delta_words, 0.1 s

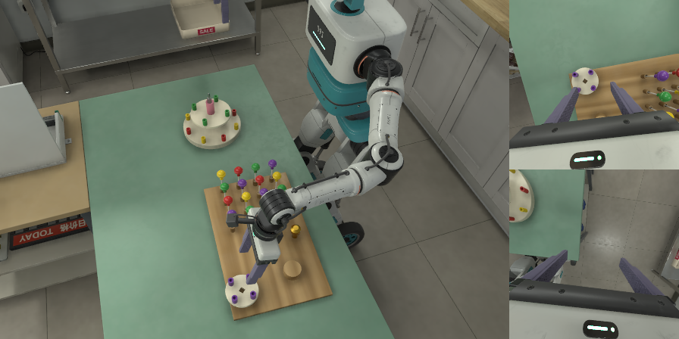R -131 916 1494, 0 100 0, -29 0 96, 128. L -18 1020 486, -25 97 -6, -22 0 98, 79. Base. Camera 1148, 0 79 62, 100 0 0

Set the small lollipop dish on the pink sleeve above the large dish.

R right 0 L right 5 down 18 near 25 tipnear 1
